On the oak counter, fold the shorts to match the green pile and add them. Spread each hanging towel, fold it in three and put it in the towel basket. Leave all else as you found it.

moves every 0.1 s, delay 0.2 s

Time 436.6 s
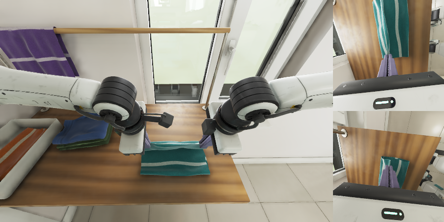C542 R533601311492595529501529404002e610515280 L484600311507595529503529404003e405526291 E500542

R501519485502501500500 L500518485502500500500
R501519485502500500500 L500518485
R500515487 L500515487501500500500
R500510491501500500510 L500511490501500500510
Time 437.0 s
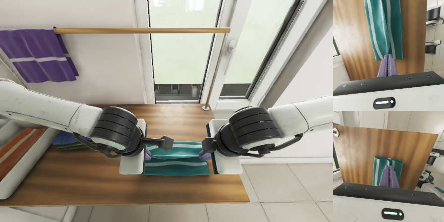C542 R533610304492594532500532405002e609520282 L484609304507595532503532405003e406530293 E500542

R501505494500500500506 L500505494500500500506
R501502497500500500513 L500501497500500501513
R500500497 L500500498
R500500497500500499512 L500500497500500500519
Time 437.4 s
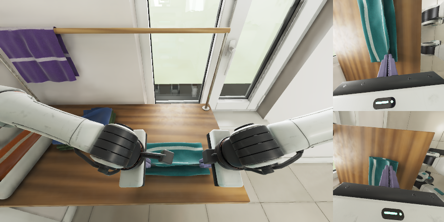C542 R534612301492594532500533405010e609522283 L484611301506594533503533405008e408532294 E500542

R500499497499500500500 L500500496499500500500
R499499495498500500516 L500500495498500500507
R500499493497500500500 L500499493497500500500
R500499493496499500504 L500498493496500500503
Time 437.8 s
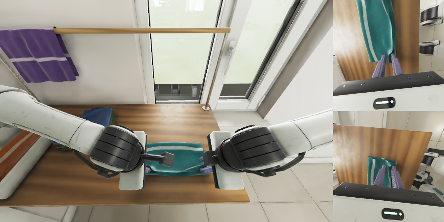C542 R534612300493595531500531405028e609521283 L484611300506595531503531405029e408532294 E500542

R500498493495500500500 L501497493495500500500
R500497493494500500504 L501497492494500500504
R500497492494500499500e498493499 L500497492494500500500e498495499
R500496492494500499503 L500496493494500500504
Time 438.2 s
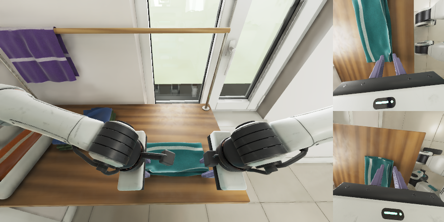C542 R534611296493597524501524403036e609520282 L484610296506597524503524403036e407531293 E500542

R500496494493499499500 L499496494494500500500
R500496496494500500504 L500496496494500500504
R500496498495500500500 L500496499494500501500
R500495502495500499503 L500495501495500501503
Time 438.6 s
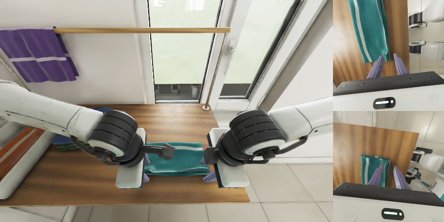C542 R534609294494599515501515401043e609518282 L484608294506599515503515401044e406530293 E500542

R500494504495500499500 L500495504496500500500
R499494505496500500504 L499495506496501500504
R499496505497500500500 L500496505497501500500
R500498504 L501497503498500500500
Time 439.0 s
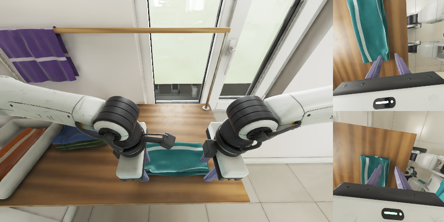C542 R533606295494600507501508400050e609517282 L484606295505600508502508400050e406529292 E500542

R500499502 L500498502
R500499501500500500500
hold
R500500500
